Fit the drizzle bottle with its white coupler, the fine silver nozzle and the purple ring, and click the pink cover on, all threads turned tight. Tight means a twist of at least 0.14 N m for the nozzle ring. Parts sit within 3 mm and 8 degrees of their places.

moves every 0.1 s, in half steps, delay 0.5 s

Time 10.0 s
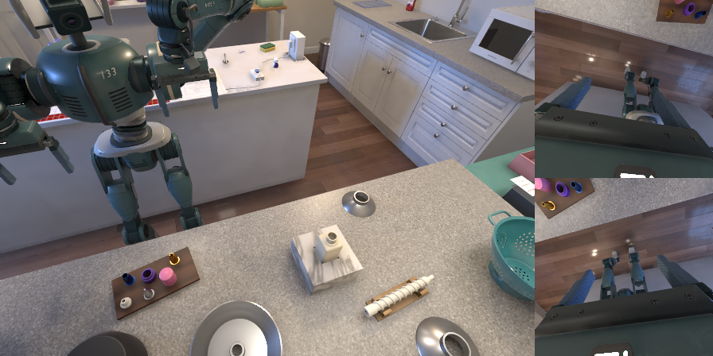C547 R370613355500600499405500469110e296570360 L454591392501600501405501469110e479548462

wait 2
B501503500
B502506500
B502508500
B503511500
B504514501
B505516501
B505518501
B506521500
B507524500
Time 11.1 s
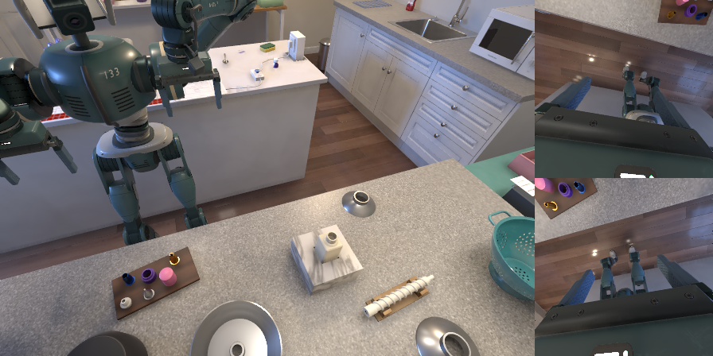C547 R373613355500600499405500469110e298570360 L457591392501600501405501469110e481548462

B508526500
B508528501
B509529501
B509531501
B510533501
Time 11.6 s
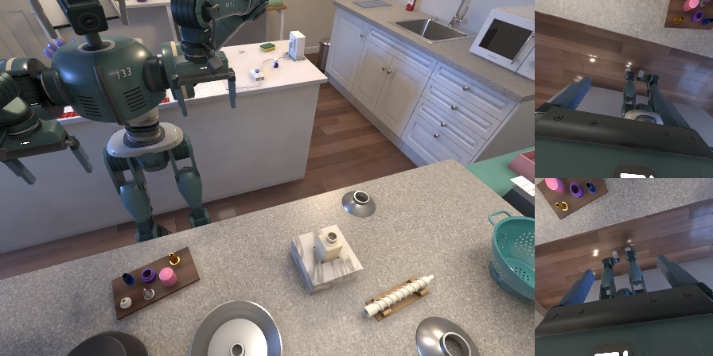C547 R383613356501600499405500469110e307570360 L466591392501600501405501469110e490548463

B510535501
B511537501
B511538501
B512539501
B512540501
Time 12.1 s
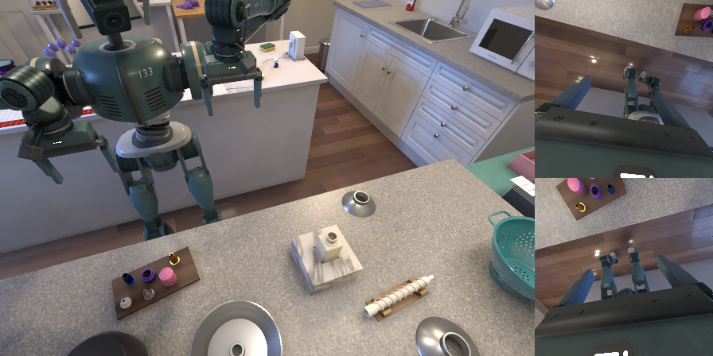C547 R399613356500600499405500468110e322570360 L482591393501600501405501469110e506548463

B512541501
B512541501
B512541501
B512542501
B512542501
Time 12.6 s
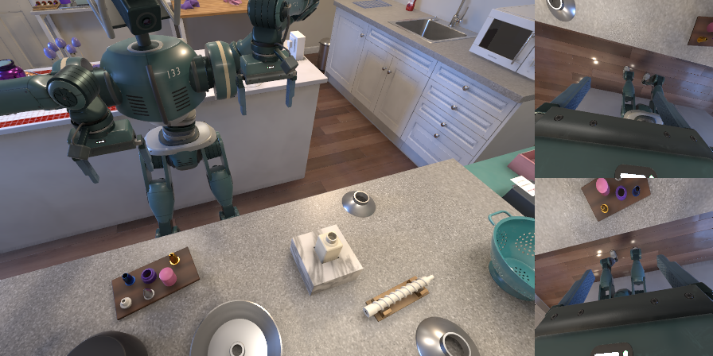C547 R420613357500600499405500468110e343570360 L503591394501600501405501468110e526548465

B512542501
B512541501
B512541501
B512540501
B512540501
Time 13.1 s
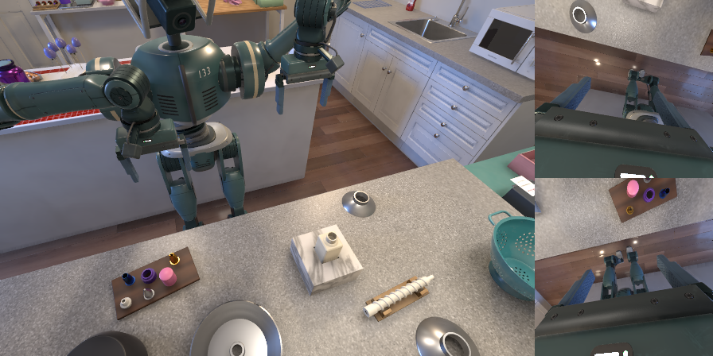C547 R443613358500600499405500468110e366570361 L526591395501600501405501468110e548548466

B512538501
B511537501
B511536501
B510535500
B510533500
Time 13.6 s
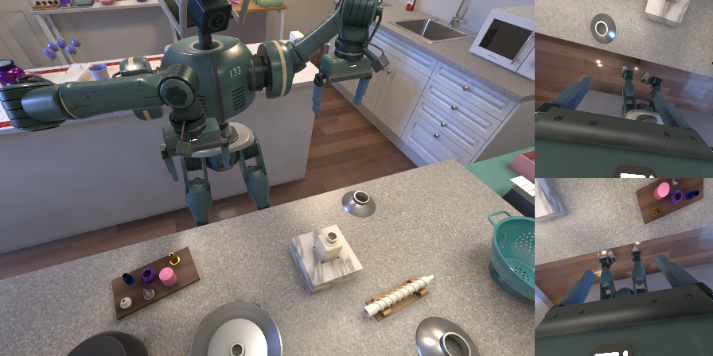C547 R463613359500600499405500467110e388570362 L546591396501600501405501468110e570548467

B509531501
B508529501
B508527501
B507524501
B507522501
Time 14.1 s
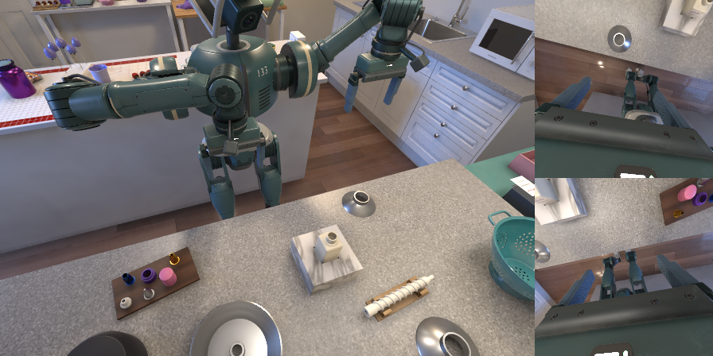C547 R485613360500600499406500467110e409570362 L568591397501600501405501467110e591548468

B506520500
B505518500
B504515500
B504512500
B503510500
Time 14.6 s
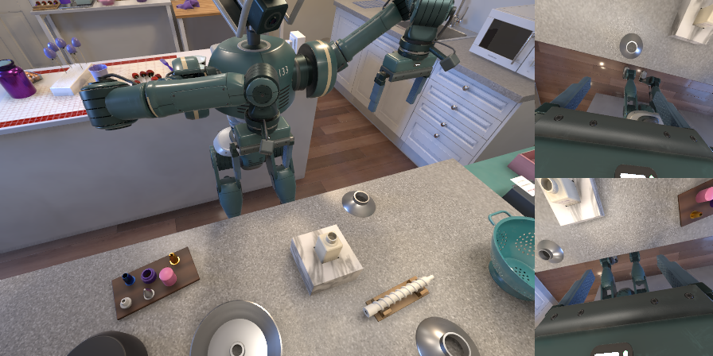C547 R501613360500600499406500467110e425570363 L584591398500600501406501467110e606548469

B502507500
B501504500
hold
hold
hold
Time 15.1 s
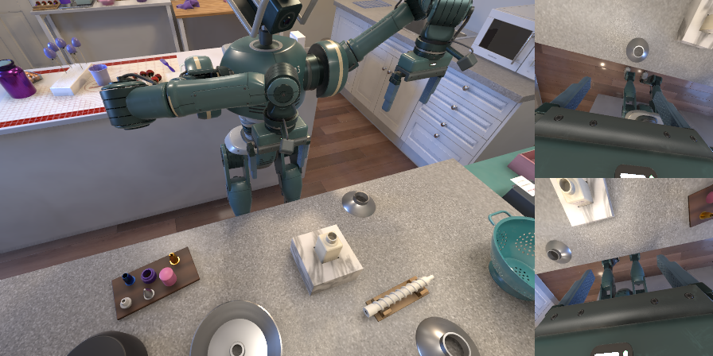C547 R509613361500600499406500467110e434570363 L592591399501600501406501467110e615548470

hold
R498502498500500500460
R482508489500500500460
R462514478500502500460
R438524463500506500460
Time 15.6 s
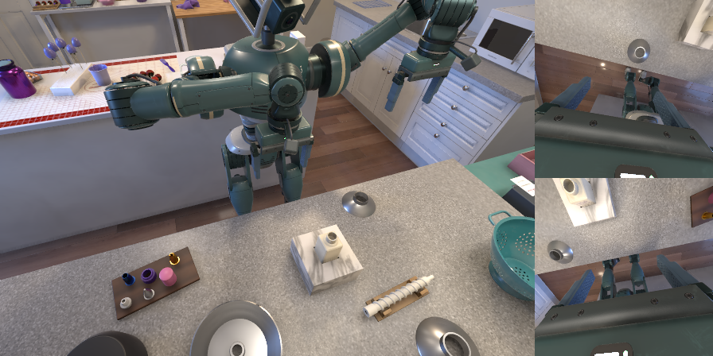C547 R511613361500600499406500467110e436570363 L593591399501600501406501467110e617548470

R420530454500508500460
R411534449500512500460
R411534447500516500468e429528523
R411534447500520502500e433524527
R411534449500520502500
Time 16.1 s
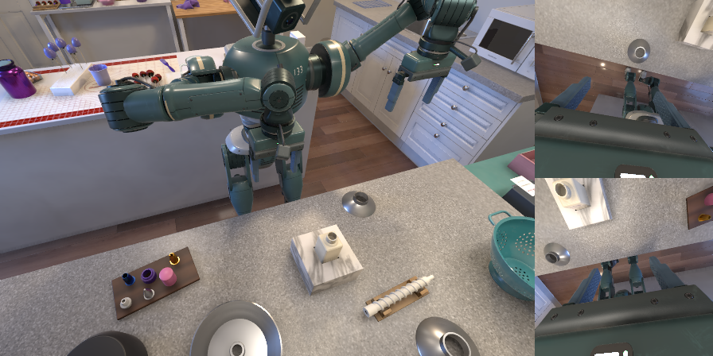C547 R507614358500600499406500467086e432571363 L593591399501600501406501467110e617548470

R411534449500520500500
R411534447500520500500
R411534447500520500500
R411534447500520502500
R413534447500520500500
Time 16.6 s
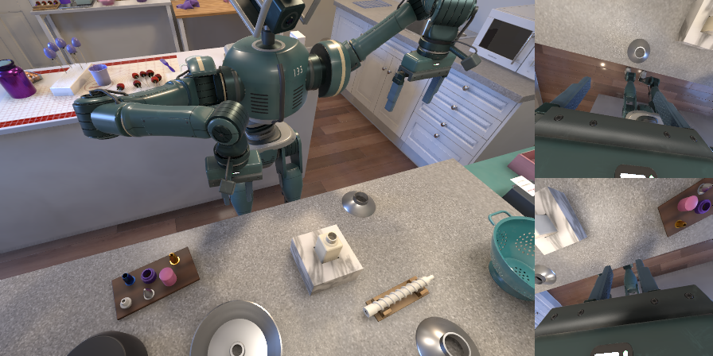C547 R483623344500600500402500481037e414579368 L593591399501600501406501467110e617548470

R413534449500520500500e473512522
R411534449498522500500
R411532447498520502500
R411536447500520502500
R413538447500520500500
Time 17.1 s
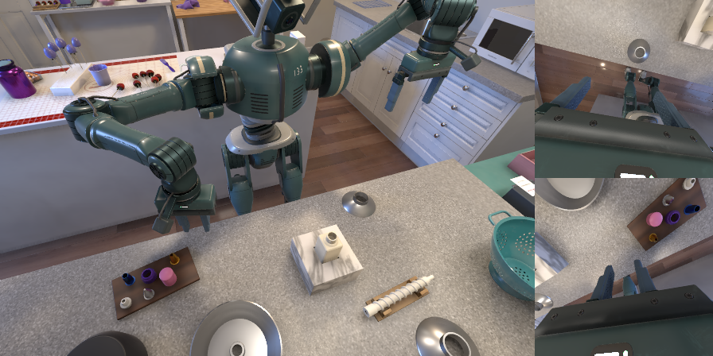C547 R462631331500600500400500497036e401587375 L593591399501600501406501467110e617548470

R413540449500518500500
R416544452498514500500
R422552453498510500500
R431560458
R453558471500502502500
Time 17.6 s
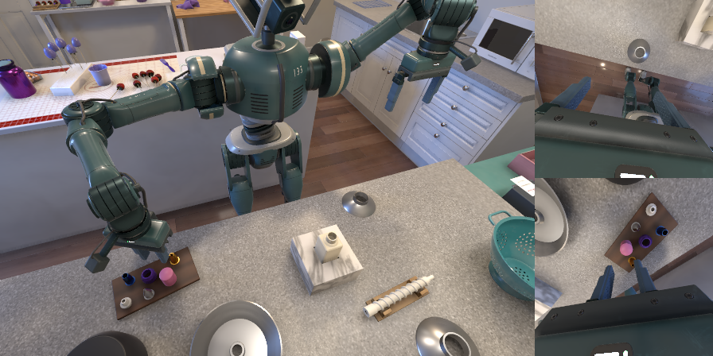C547 R437641316500600500401500517036e396591379 L593591399501600501406501467110e617548470

R476548486
R493526493
R500510498
R502500500
hold
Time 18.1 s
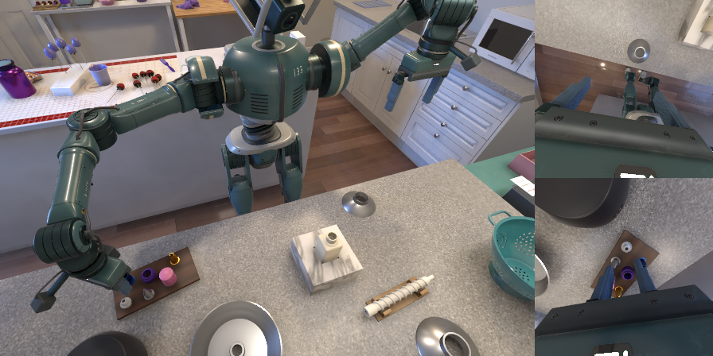C547 R416655304501600500404500527036e397595377 L593591399501600501406501467110e617548470

R500502500
R502514500
R502530500
R502544500
R502548498e505508495
R502538498
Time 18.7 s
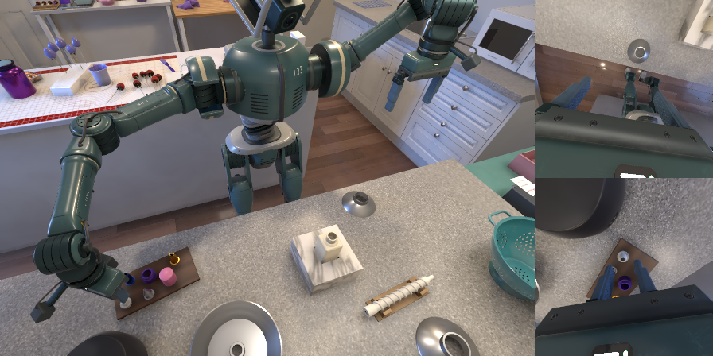C547 R415660303500600500404500527036e399598376 L593591399501600501406501467110e617548470

R500524498498500500500
hold
hold
R500500500
R500500500500500500464
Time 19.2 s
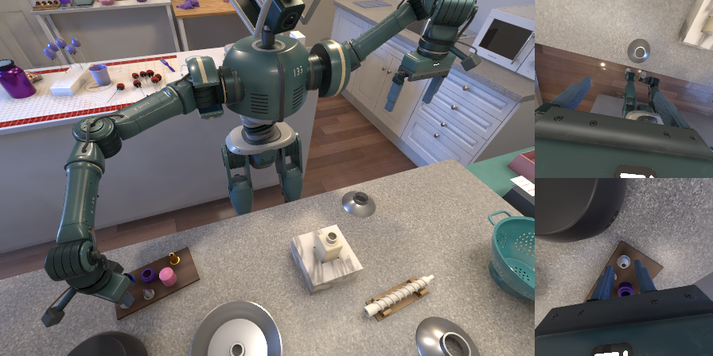C547 R415668302500600500404500527036e400600375 L593591399501600501406501467110e617548470

hold
hold
hold
hold
hold
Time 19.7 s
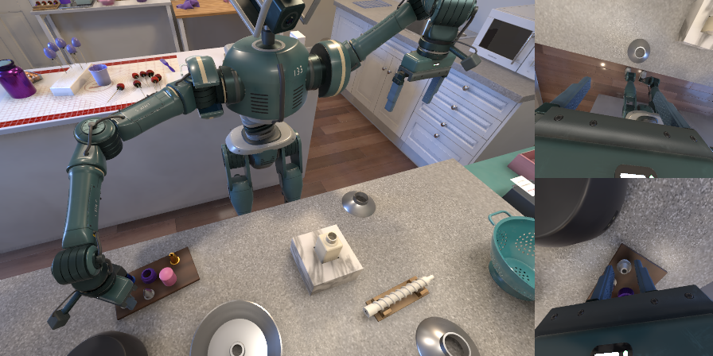C547 R415671302500600500404500527036e400600375 L593591399501600501406501467110e617548470

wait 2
R500478500
R504452501
R519428503
R540420508
R565426512
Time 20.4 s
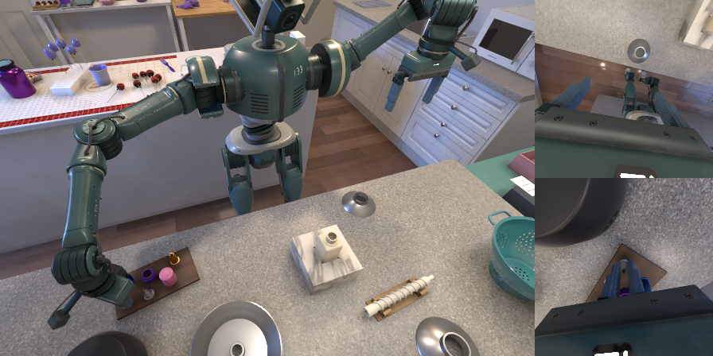C547 R415671302500600500404500527015e400600375 L593591399501600501406501467110e617548470

R586440517
R598452519
R600458519e524478482
R602464521502500498500e529476479
R602466521
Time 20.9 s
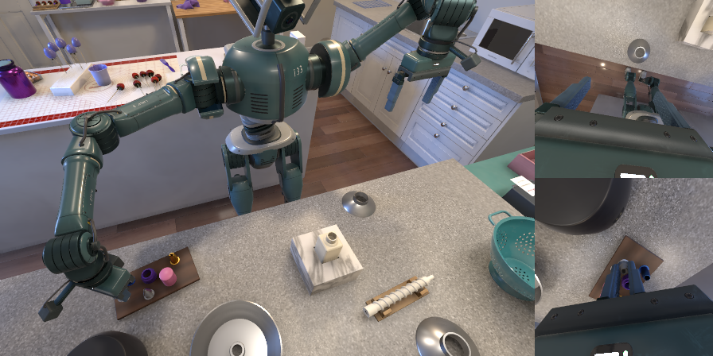C547 R419658303500600499404500527015e399596376 L593591399501600501406501467110e617548470

R604468520
R604468520
R604470520
R604470520
R604472520
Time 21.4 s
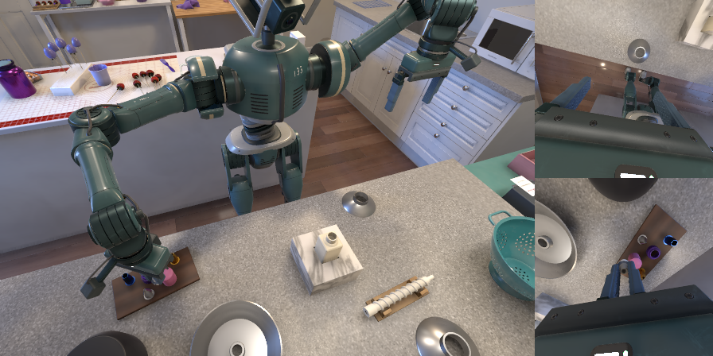C547 R443645308500600499404500527015e403591373 L593591399501600501406501467110e617548470

R604472520
R604472520
R606472520500500500500e576476478
R607474522e580476482
R604474520e581476487
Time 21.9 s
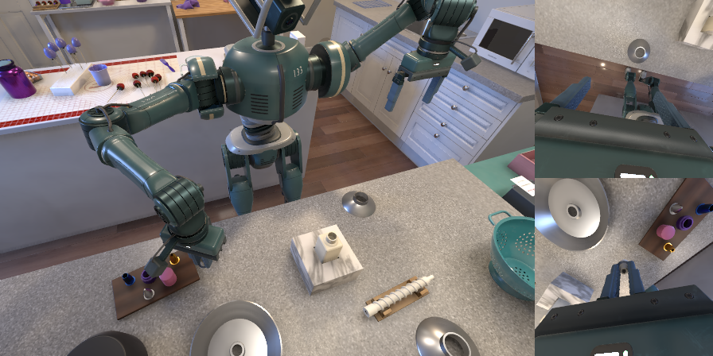C547 R470637314500600500404500527015e415587366 L593591399501600501406501467110e617548470

R604474520e586484491
R604474520e592486494
R607476522e595488499
R607478522e598488507
R607486522
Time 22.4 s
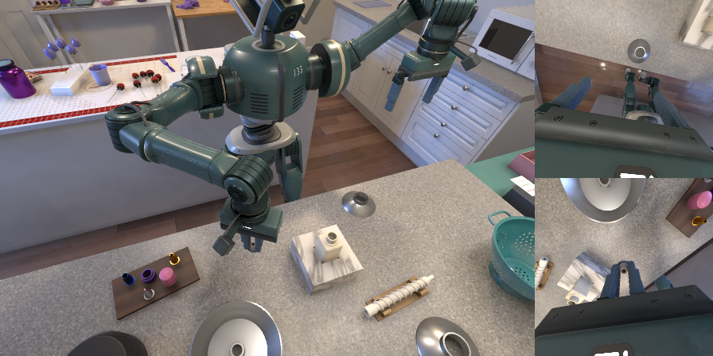C547 R498630320500600500404500527015e434581360 L593591399501600501406501467110e617548470

R600496519
R575510515
R548522509
R521520503
R506508501
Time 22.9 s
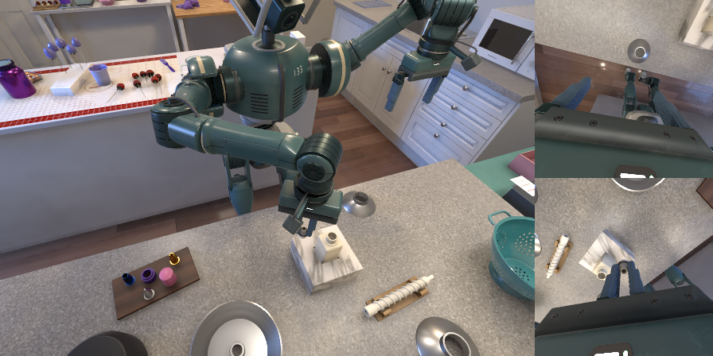C547 R525623326500600500404500527015e458578359 L593591399501600501406501467110e617548470

hold
hold
hold
hold
R498504502
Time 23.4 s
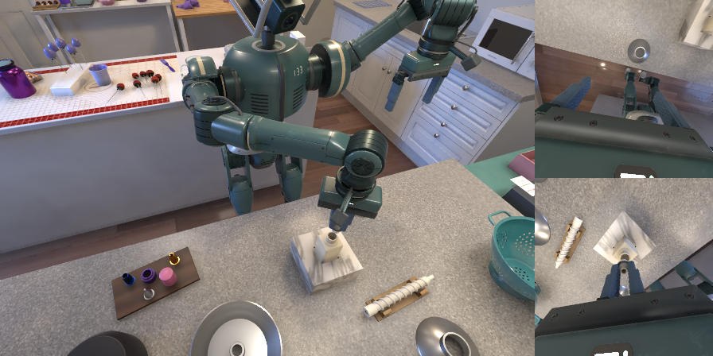C547 R542626329500600500404500527015e475579362 L593591399501600501406501467110e617548470

R499508504
R499512506
R499512506
R499510504
R500510502
R500512500
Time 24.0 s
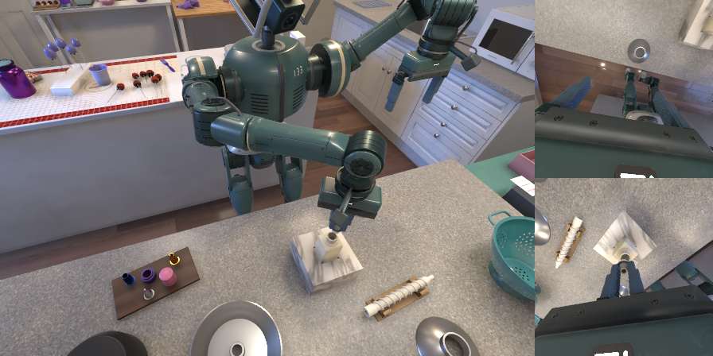C547 R542626329500600500404500527015e474580362 L593591399501600501406501467110e617548470

R500512500
R500512500
R500510502
R500510500
R500510500
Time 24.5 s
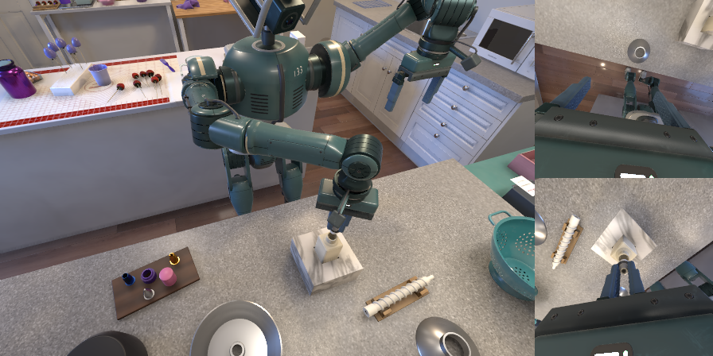C547 R542629330500600500404500527015e473581361 L593591399501600501406501467110e617548470

R500512500
R500512500
R500512500
R500512500
R500512500
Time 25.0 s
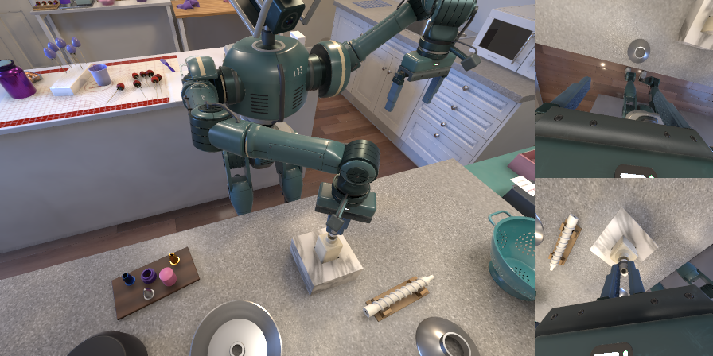C547 R542632331500600500404500527015e473582361 L593591399501600501406501467110e617548470

R500510500
R500510500
R500510500
R500512500
R500512500
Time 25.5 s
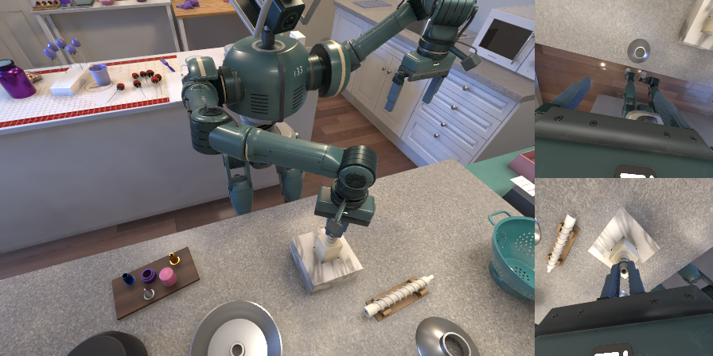C547 R542635331501600500404500527015e472583361 L593591399501600501406501467110e617548470

R500500500
hold
hold
hold
hold
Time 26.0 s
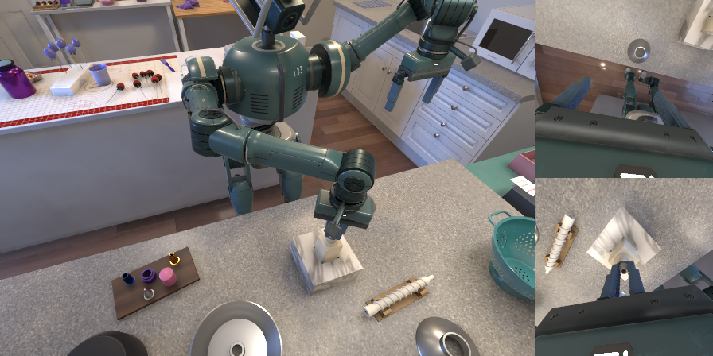C547 R542637331501600500404501527015e472585360 L593591399501600501406501467110e617548470

hold
R500500500500500500510
R500500500500500502508
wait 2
R500496498500500500515
R498478498
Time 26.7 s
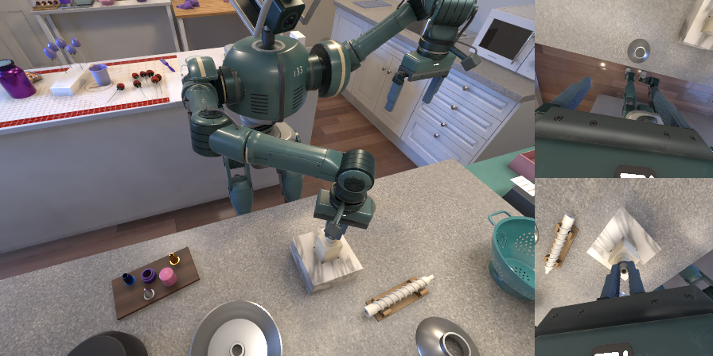C547 R542637331501600500404500527015e472585360 L593591399501600501406501467110e617548470

R492456499
R458452492
R421464486
R394488480
R388506481
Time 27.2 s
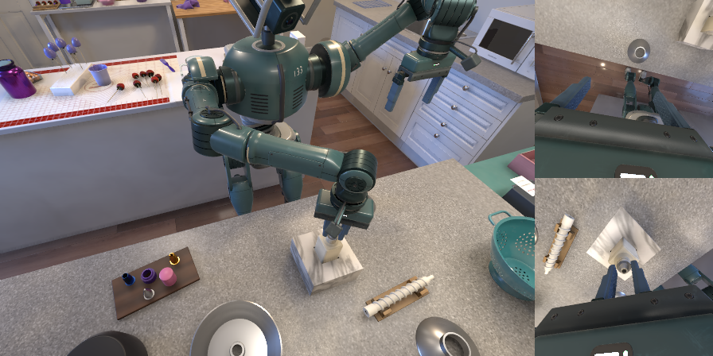C547 R542637330500600500404500527030e473585360 L593591399501600501406501467110e617548470

R387518479
R387520479
R385520479
R386520481
R388522481e414510519
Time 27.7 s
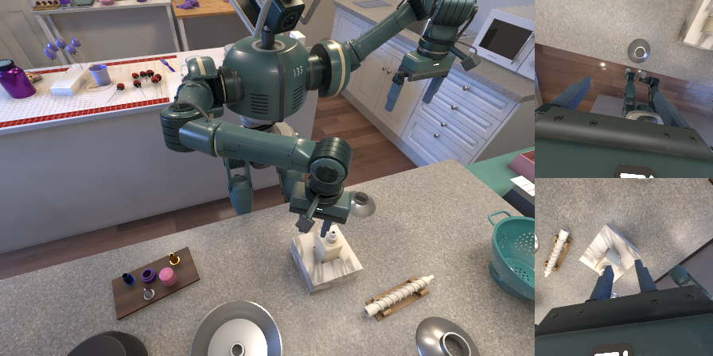C547 R525629327500600500404500527038e459580359 L593591399501600501406501467110e617548470

R387522479e417510525
R387520479e421514528
R388522481e428518529
R388524481e432516533
R390526481
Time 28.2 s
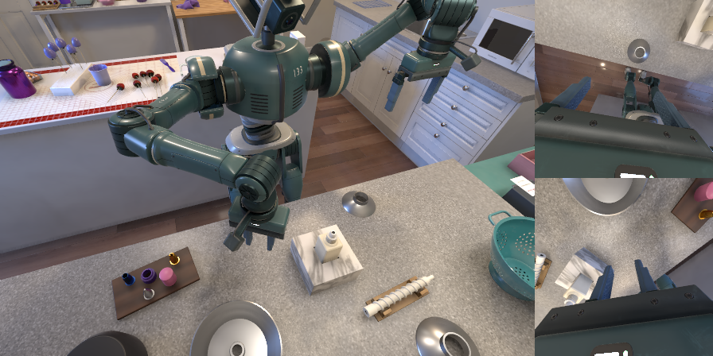C547 R495634322500600500404500527038e433584359 L593591399500600501406501467110e617548470

R389528479
R389530479
R392536480
R394542482
R400554483
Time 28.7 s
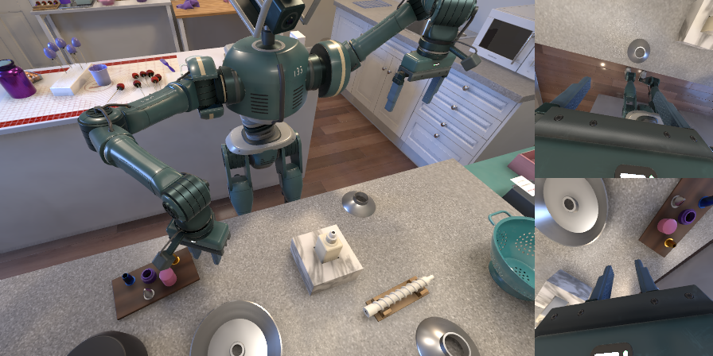C547 R466640316500600500404500527038e413588367 L593591399501600501406501467110e617548470

R410564483
R437564487
R465554493
R488532498
R496512501
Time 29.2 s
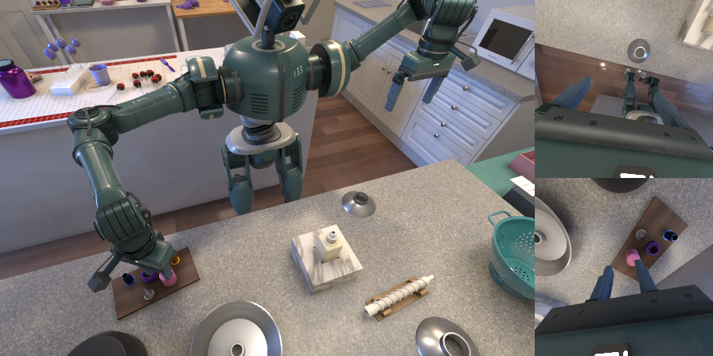C547 R438649311500600500404500527038e400593375 L593591399501600501406501467110e617548470

hold
hold
R502514500
R502532500
R502548500e505508493
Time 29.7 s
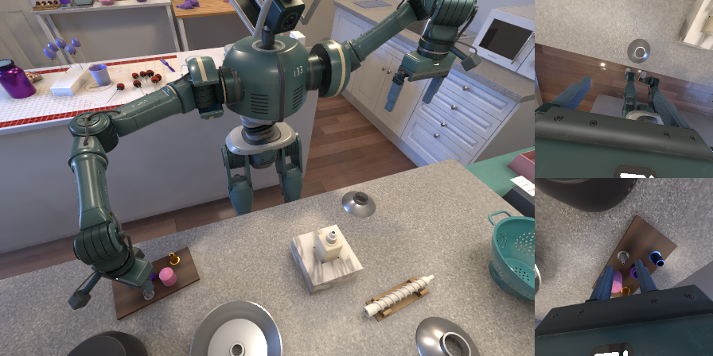C547 R426662309499600500404499527038e397598377 L593591399501600501406501467110e617548470

R502552500e505506493
R500542500
R498526500
R500512500
hold
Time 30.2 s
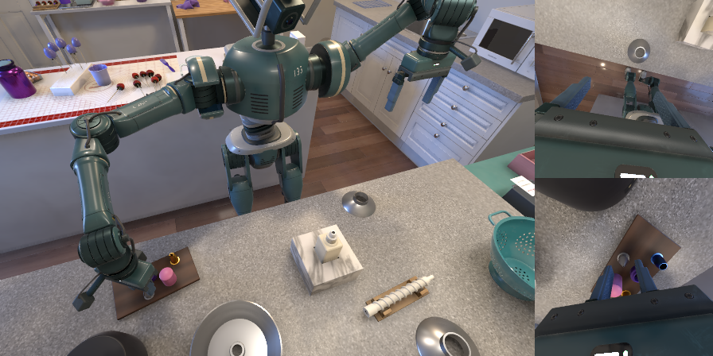C547 R427666309499600500404499527038e397599377 L593591399501600501406501467110e617548470

hold
R500500500500500498462
hold
R500500500500500500500
hold
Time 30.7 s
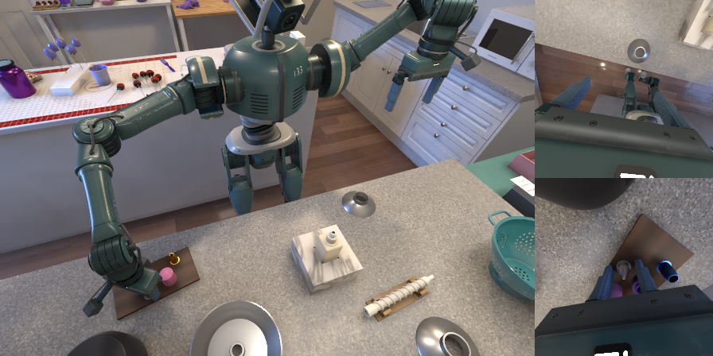C547 R427674309500600500404500527038e399600376 L593591399501600501406501467110e617548470

hold
hold
hold
hold
R500476500
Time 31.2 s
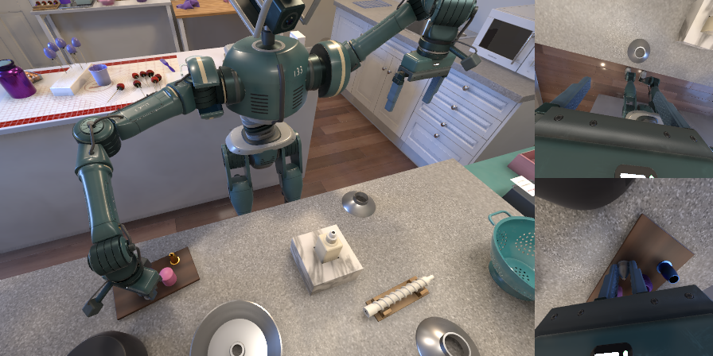C547 R427674309500600500404500527020e398601376 L593591399501600501406501467110e617548470

R502452500
R512426502
R527414506
R556420510
R581436514
R597452515
R602458517
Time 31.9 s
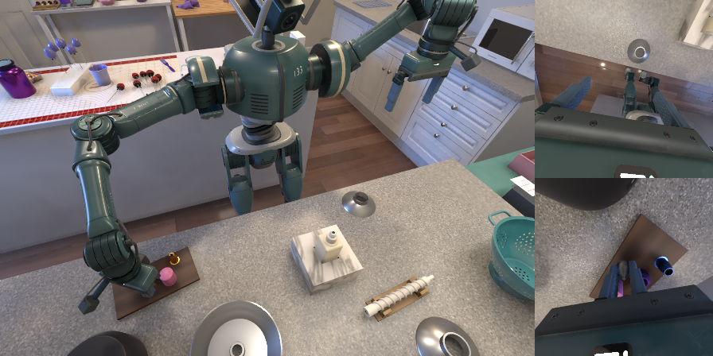C547 R427668309500600500404500527019e398599377 L593591399501600501406501467110e617548470

R602464519e542478469
R604466518e544476471
R606468520e552478468
R606470520
R604472518
